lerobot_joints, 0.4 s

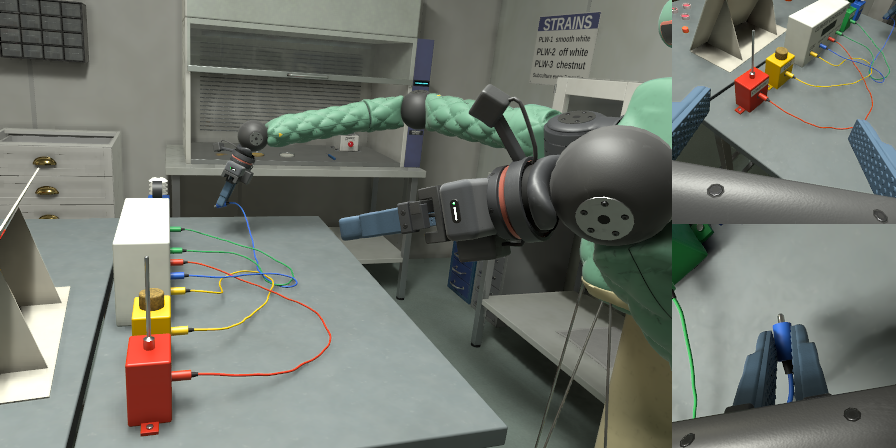R joints 71 99 -83 82 -88 55 26, 570 -1003 104, 37 -15 -92, -65 -75 -14, 13. L joints 53 19 -22 97 -95 79 -32, 861 25 362, 20 -91 -37, -98 -19 -7, 110. Torso joints 666. Camera 1222 410 512, -58 -77 -28, -81 58 7
{"right_j1.pos": 70.9, "right_j2.pos": 98.8, "right_j3.pos": -82.7, "right_j4.pos": 81.5, "right_j5.pos": -87.9, "right_j6.pos": 54.9, "right_j7.pos": 26.0, "right_grip.pos": 12, "left_j1.pos": 53.1, "left_j2.pos": 18.7, "left_j3.pos": -21.7, "left_j4.pos": 97.3, "left_j5.pos": -95.4, "left_j6.pos": 78.6, "left_j7.pos": -32.4, "left_grip.pos": 100, "t1.pos": 665.8}

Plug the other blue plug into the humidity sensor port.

{"right_j1.pos": 70.8, "right_j2.pos": 97.6, "right_j3.pos": -85.7, "right_j4.pos": 76.1, "right_j5.pos": -80.2, "right_j6.pos": 42.0, "right_j7.pos": 4.1, "right_grip.pos": 0, "left_j1.pos": 53.1, "left_j2.pos": 18.7, "left_j3.pos": -21.7, "left_j4.pos": 97.3, "left_j5.pos": -95.4, "left_j6.pos": 78.6, "left_j7.pos": -32.5, "left_grip.pos": 100, "t1.pos": 665.8}
